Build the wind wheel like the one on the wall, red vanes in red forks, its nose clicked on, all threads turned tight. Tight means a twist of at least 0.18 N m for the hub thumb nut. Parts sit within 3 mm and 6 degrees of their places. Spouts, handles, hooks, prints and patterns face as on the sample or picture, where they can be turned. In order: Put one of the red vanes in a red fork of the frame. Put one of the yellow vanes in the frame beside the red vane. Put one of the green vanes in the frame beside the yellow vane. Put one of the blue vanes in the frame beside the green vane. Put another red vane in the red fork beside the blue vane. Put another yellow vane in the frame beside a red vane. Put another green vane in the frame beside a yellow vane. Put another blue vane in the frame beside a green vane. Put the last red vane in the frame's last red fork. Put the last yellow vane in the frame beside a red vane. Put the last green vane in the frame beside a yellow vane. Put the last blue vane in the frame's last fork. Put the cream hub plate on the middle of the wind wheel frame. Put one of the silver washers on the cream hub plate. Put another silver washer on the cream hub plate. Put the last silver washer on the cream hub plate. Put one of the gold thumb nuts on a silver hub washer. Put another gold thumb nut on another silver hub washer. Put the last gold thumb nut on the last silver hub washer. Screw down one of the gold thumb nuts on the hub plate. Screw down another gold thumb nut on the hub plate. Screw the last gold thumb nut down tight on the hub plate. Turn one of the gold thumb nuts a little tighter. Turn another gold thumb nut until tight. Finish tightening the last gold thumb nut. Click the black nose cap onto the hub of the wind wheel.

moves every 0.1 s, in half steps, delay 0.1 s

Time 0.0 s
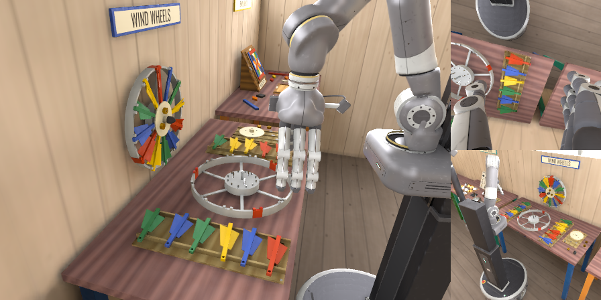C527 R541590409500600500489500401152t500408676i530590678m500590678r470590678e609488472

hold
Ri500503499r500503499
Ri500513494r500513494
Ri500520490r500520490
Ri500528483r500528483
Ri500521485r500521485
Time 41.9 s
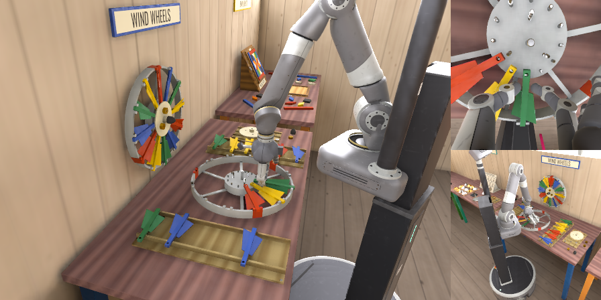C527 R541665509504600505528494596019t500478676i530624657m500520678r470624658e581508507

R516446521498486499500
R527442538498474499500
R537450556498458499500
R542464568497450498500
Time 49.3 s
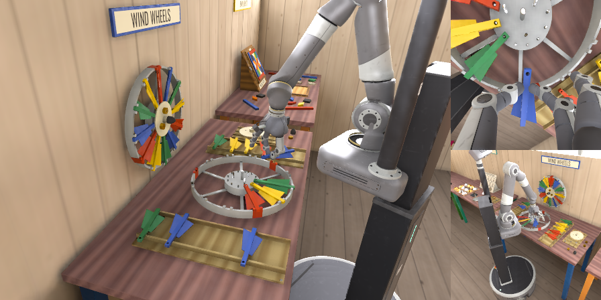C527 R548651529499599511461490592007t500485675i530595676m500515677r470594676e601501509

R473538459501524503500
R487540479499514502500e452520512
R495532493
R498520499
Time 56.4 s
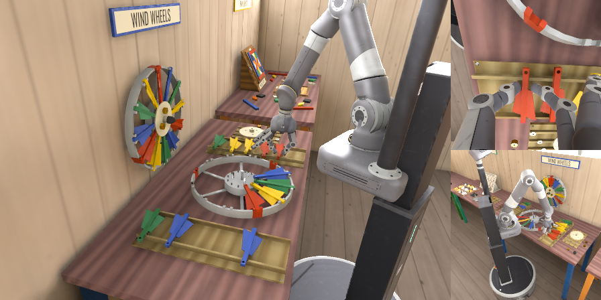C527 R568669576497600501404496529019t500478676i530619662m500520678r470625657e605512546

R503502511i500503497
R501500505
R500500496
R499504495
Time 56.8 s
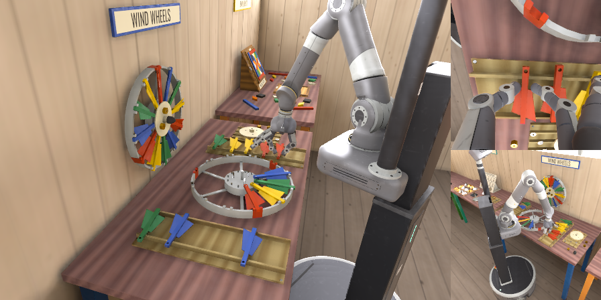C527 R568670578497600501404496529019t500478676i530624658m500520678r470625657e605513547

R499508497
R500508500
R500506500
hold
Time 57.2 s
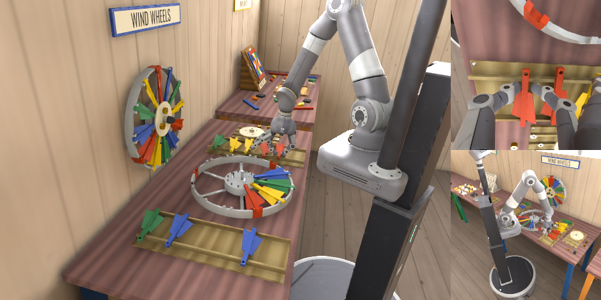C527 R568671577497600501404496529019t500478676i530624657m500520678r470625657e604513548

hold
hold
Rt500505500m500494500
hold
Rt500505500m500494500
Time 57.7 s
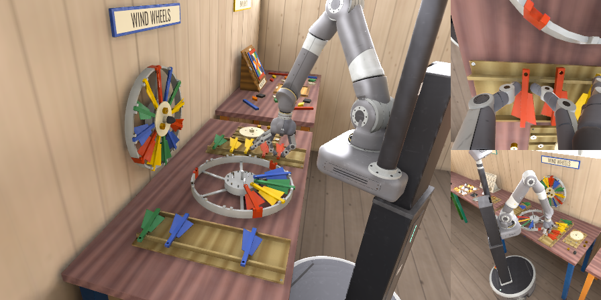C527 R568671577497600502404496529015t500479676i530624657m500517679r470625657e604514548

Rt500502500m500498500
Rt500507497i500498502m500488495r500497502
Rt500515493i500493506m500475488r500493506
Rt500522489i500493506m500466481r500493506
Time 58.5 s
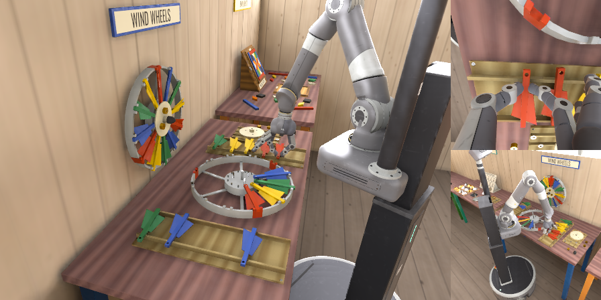C527 R568671577497600501404496529007t500483675i530614666m500514678r470613666e604514548

R500498500i500492505r500492505
R500492500i500492505r500492505
R500482500i500492505r500492505
R497468494500502500500i500493504r500492504e523484483
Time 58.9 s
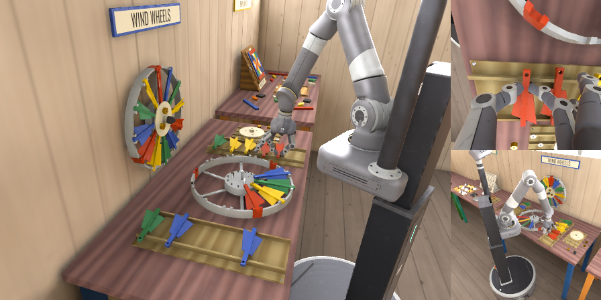C527 R568670577497600501404496529007t500483675i530604672m500514678r470604672e604513548

R490452485498506499500e524474466
R482440471500510500500e516468444
R469434454500514500500r500497501
R460440440500518500500
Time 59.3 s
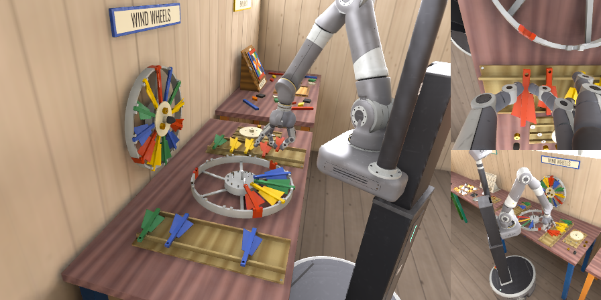C527 R565659572497600502406496535007t500483675i530599675m500514678r470597675e608508539

R455456430501522498500
R449474425501524498500
R445488420498526499500
R447498416498526499500
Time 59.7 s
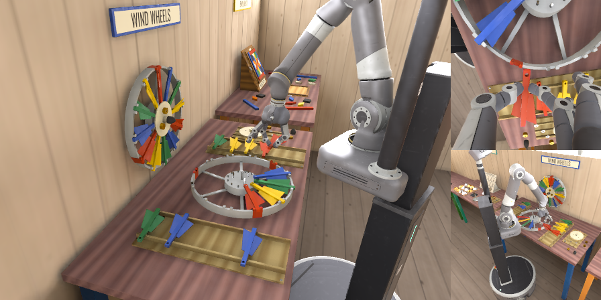C527 R554650556498600503414496551007t500483675i530599675m500514678r470595676e607502525

R445500415500526500500
R446508418502526501500
R449520427502524501500
R460530440500518500500
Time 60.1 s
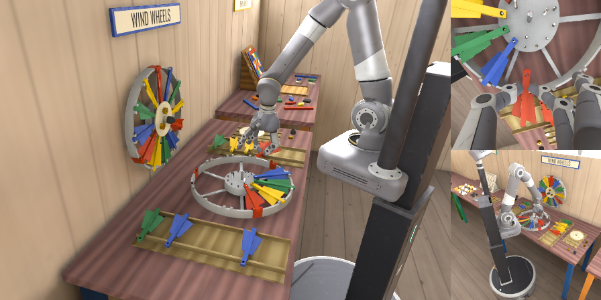C527 R542651538499600505426496567007t500483675i530599675m500514678r470595676e600502519

R473538462500512500500
R488540481500508500500
R495530493
R501518498
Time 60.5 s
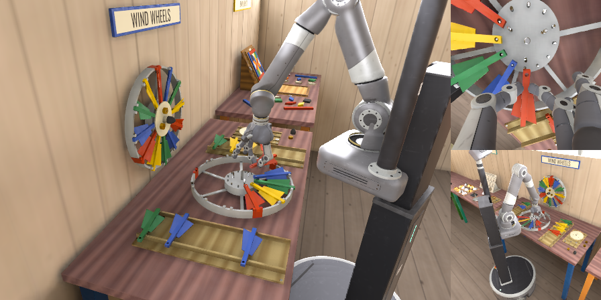C527 R536660531500600505432497573007t500483675i530598675m500514678r470595676e588507520

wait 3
R500500500
hold
hold
R500504500
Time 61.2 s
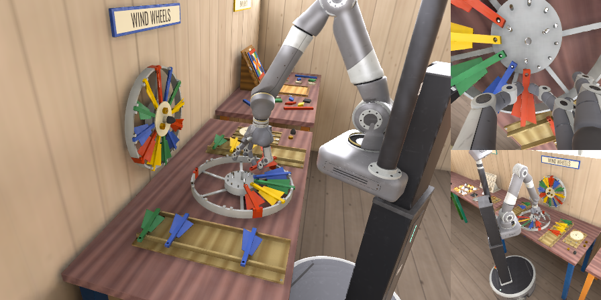C527 R537661530500600505432496573007t500483675i530598675m500514678r470595676e587507520

R500508500499498502500
R500512500
R501514498
R499516497
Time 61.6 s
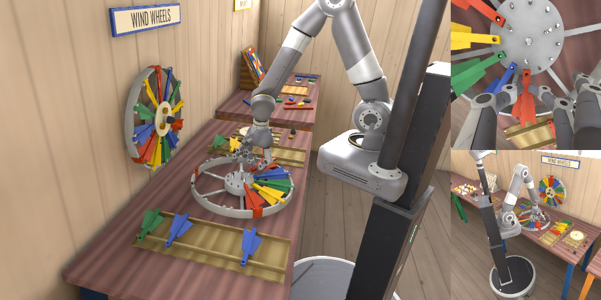C527 R537663530499600504431496572007t500483675i530598675m500514678r470595676e586508521

R500514500
R502512501
R500510500
hold
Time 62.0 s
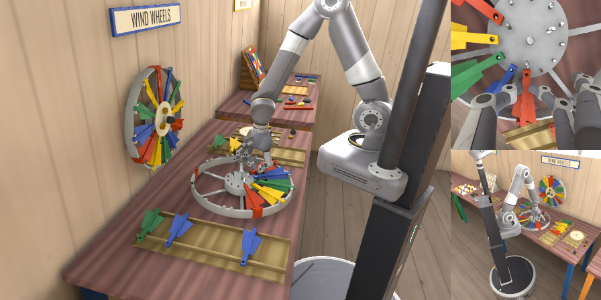C527 R537666530499600504431496572007t500483675i530598675m500514678r470595676e584510522

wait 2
Rt500516493i500499500m500474487
R498498499t500505498m500491496
Rt500499500i500501500m500501500
R498498499t500498500i500501500m500502500
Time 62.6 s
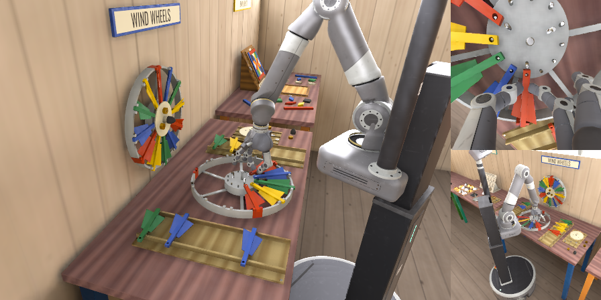C527 R536667530499600504431496572008t500483675i530597675m500514678r470595676e583510522

Rt500497500m500503500
Rt500497500
Rm500502500
Ri500505497m500503500r500505497
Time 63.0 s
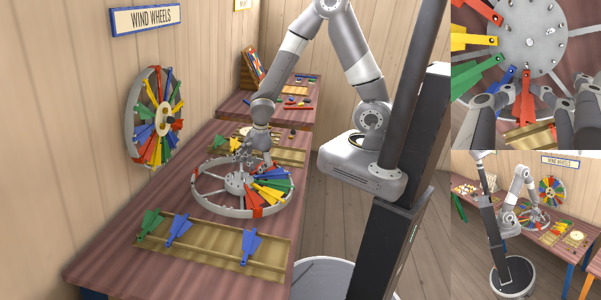C527 R536666530499600504431496572014t500480675i530599675m500517678r470595676e583510522

R500498500i500514492r500516492
R502486501i500519487r500517491
R500470504t500499500i500517488r500519488
R500454516500496500500i500510492r500514489
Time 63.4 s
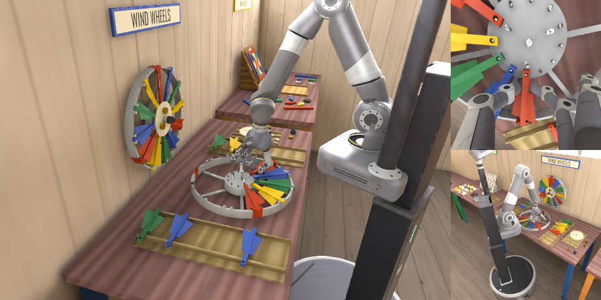C527 R536665530499600504431496572018t500479675i530612667m500520678r470608670e584509521

R497444533498492499500i500509493r500511491
R496446555498486499500r500507494
R493456577498480499500i500504496
R491474592498478499500
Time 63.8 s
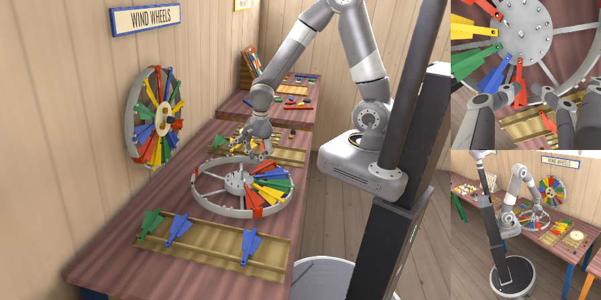C527 R536654537499600504427496568019t500478675i530621660m500520678r470623658e594505522

R489492600497476501500i500504496
R489500604499474502500e505520560
R491500603500474500500e504524562
R491504603500474500500
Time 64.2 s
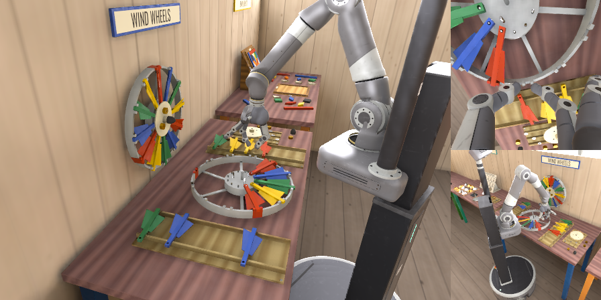C527 R534650559498600502415497553019t500478675i530621660m500520678r470624657e596508532

R489512600501476503500
R490528589501478503500
R493542577502480501500
R496550555502486501500
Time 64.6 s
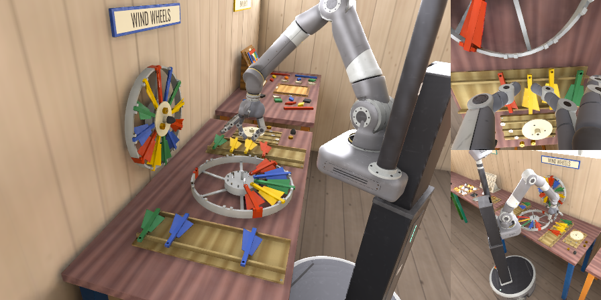C527 R532653581497600501407497536019t500478675i530621660m500520678r470624657e596515546

R495548532502492501500
R499536513
R501526503
hold
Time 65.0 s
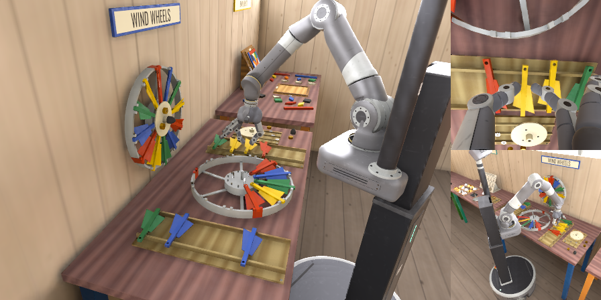C527 R531663589497600501404497529019t500478675i530621660m500520678r470624657e593523555

R499504497500500500500
hold
R500500500
hold
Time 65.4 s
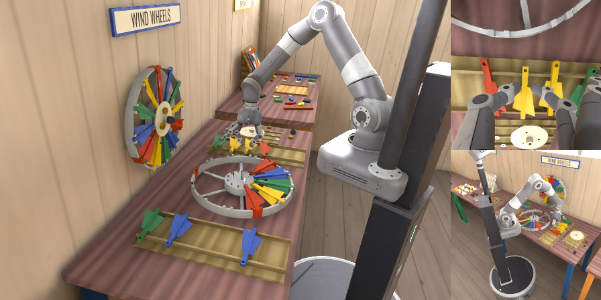C527 R531665589497600501404497529019t500478675i530621660m500520678r470624657e592524556

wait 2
R500506500501500503500
R501514498501500505500
R503520499
R503522499501500503500
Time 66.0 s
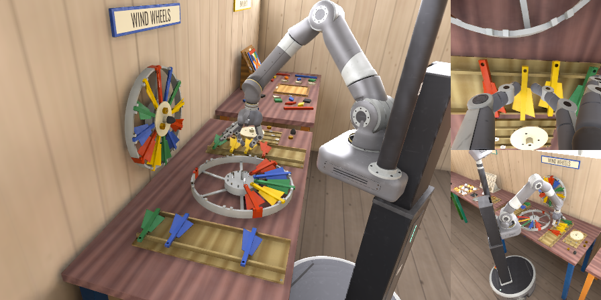C527 R531667589495600501404494529019t500478675i530621660m500520678r470624657e592524556

R500520500501500503500
R500516500
hold
hold
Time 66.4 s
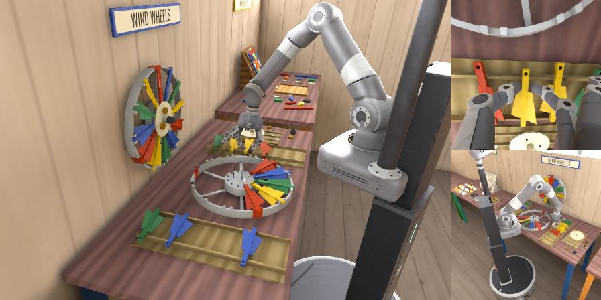C527 R531671589493600502405493529019t500478675i530621660m500520678r470624657e591526558

R500500500
hold
Rt500503501i500504496m500496500
Rt500504501m500495500
Rt500504500m500495500
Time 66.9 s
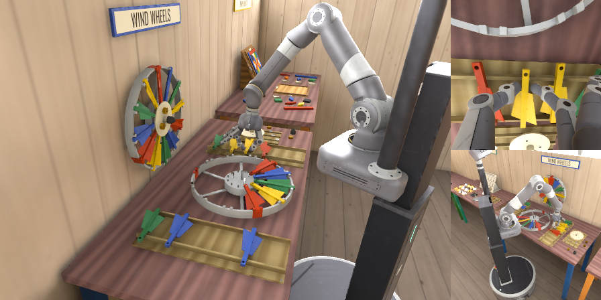C527 R531671589493600502405493529015t500479676i530621661m500518678r470624657e591526558

Rt500505500i500504496m500495500
Rt500501500m500498500
Rt500508497i500503498m500487495r500498502
Rt500516493i500499500m500475488r500493505
Rt500523489i500495504m500467481r500493506
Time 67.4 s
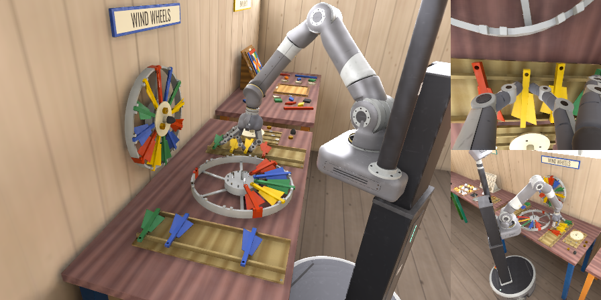C527 R531671589493600502405493529009t500482676i530621660m500514678r470623658e591526558

Ri500492506m500468482r500492506
Ri500492506m500468482r500492506
Rt500522490i500492506r500492505
R500498500i500492505r500492505
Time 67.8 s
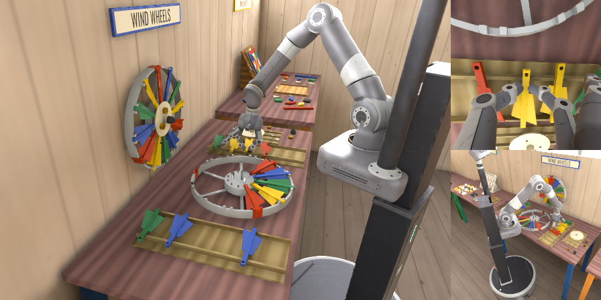C527 R531671589493600502405493529007t500483675i530614666m500513677r470615665e591526558

R500496500i500492505r500492505
R500486500i500494504r500492505
R501474498i500494503r500492505
R501458487r500491504
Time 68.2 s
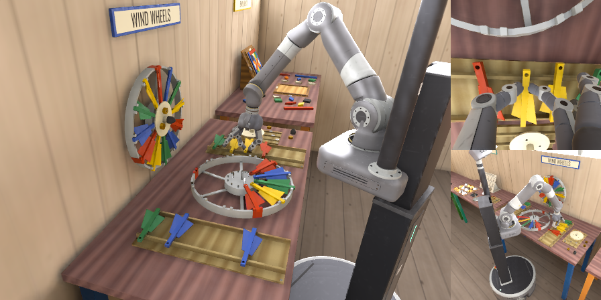C527 R531670589493600502405493529007t500483675i530605672m500514677r470605671e592525557

R499446474i500498501r500492504
R496438454i500496502
R495436440
R494448425501500498500
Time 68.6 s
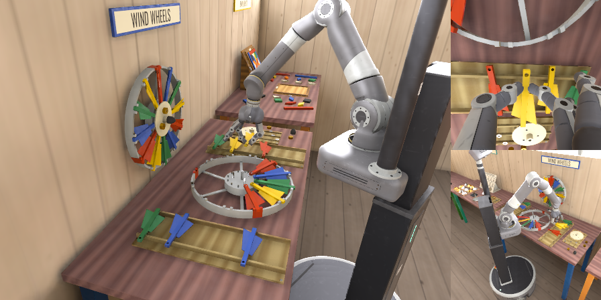C527 R531659583493600502405493529007t500483675i530600674m500514677r470596676e595518550

R495464416
R493480408
R493494404500500500500
R494500402
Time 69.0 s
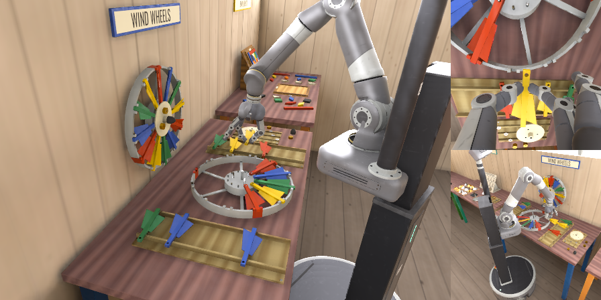C527 R529650565493600503405493529007t500483675i530597676m500514677r470595676e597510537

R493504404
R492514413
R494526425500500500500
R496536447
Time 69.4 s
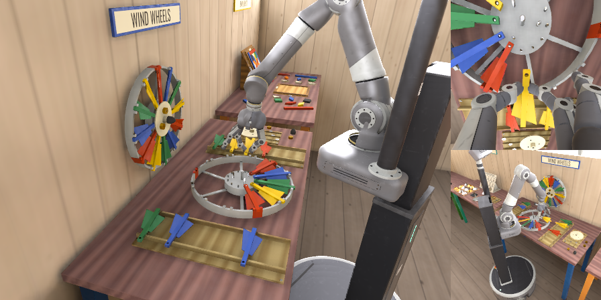C527 R528651544493600504405492529007t500483675i530597676m500514677r470595676e594507528

R497540468
R501536487
R499524497500500500500
R502510501
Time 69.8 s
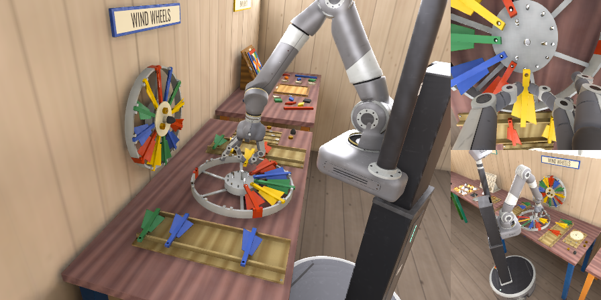C527 R527660536493600504405493529007t500483675i530597676m500514677r470595676e588510527

hold
hold
hold
hold
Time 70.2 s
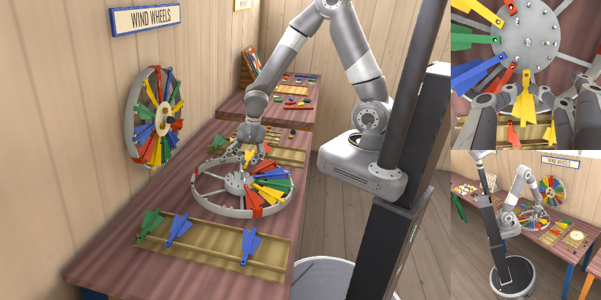C527 R527661536493600504405493529007t500483675i530597676m500514677r470595676e587510527

R500504500
R500508500
R500512500
R500516500
R502516501
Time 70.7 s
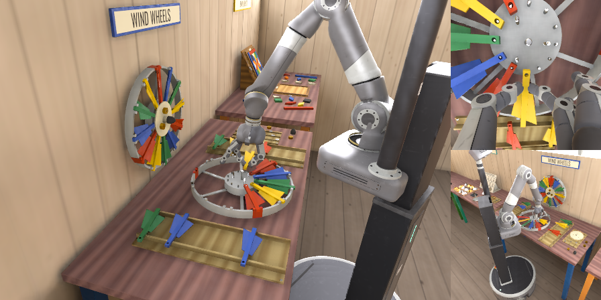C527 R527663536494600504405493529007t500483675i530597676m500514677r470595676e584511528

R502514501e491508508
R500510500e493506508
R500508500e494506503
hold
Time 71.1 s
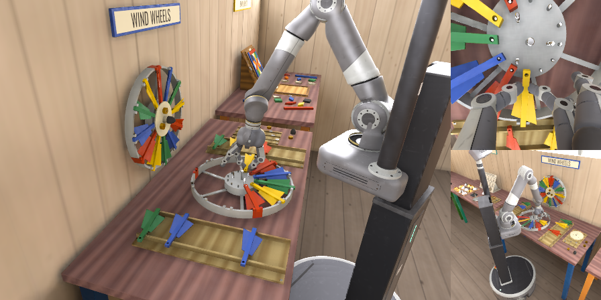C527 R527666536494600504405493529007t500483675i530597676m500514677r470595676e583513529

hold
hold
R500500500t500511496m500483493
Rt500501500m500499500
Rt500499500m500501500
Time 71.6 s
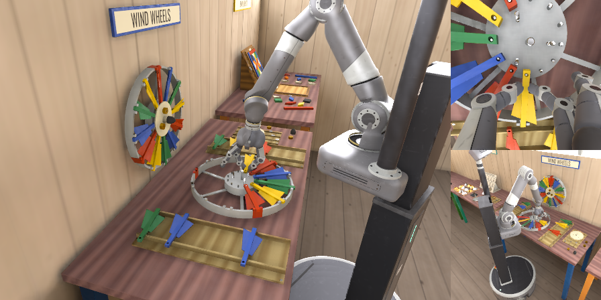C527 R527667536493600504405493529007t500483675i530597676m500514678r470595676e583513529

Rt500497500m500502500
R500500500t500496499m500503499
hold
hold
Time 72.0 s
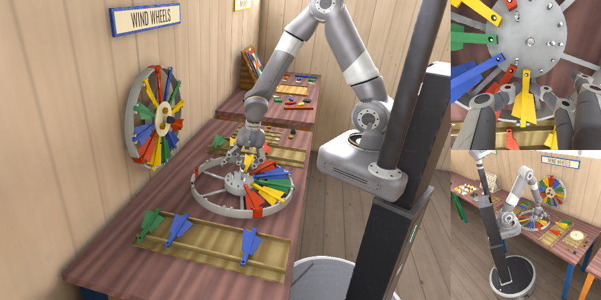C527 R527666536493600504405493529014t500480675i530597676m500517678r470595676e583513529

Rt500499500i500502499m500502500r500502499
hold
R498498499i500508496r500508496
Ri500516490r500518490
Ri500516490r500520488
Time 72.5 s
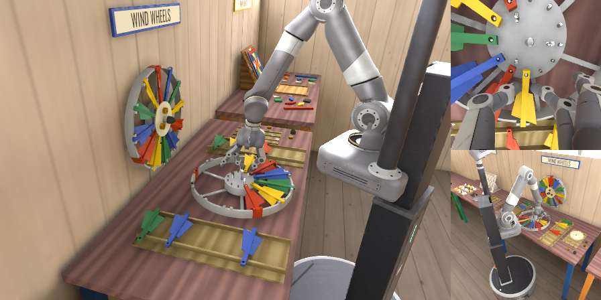C527 R527666536493600504405493529018t500478675i530602673m500519678r470600674e583513529

Rt500499501i500515490m500501501r500518488
Ri500512491r500512491
Ri500508493r500508494
R500492500i500505495
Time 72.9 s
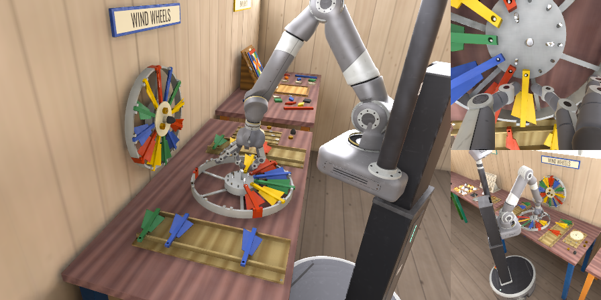C527 R527666536493600504405493529020t500477676i530621661m500521678r470621660e583513529

R500478500r500502498
R498462508r500502498
R491448520
R480444539
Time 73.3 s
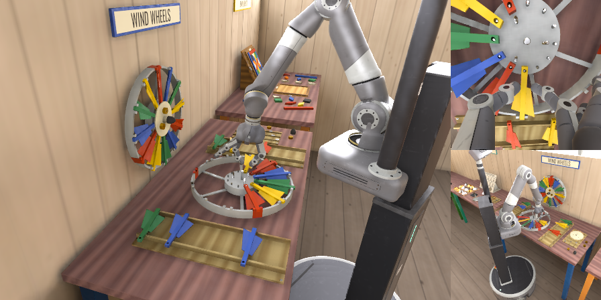C527 R526660537493600504405492529020t500477676i530624657m500521678r470622659e586511528

R468450560499500497500i500501500
R458466577
R453484586498500499500
R450496591498500499500r500503497
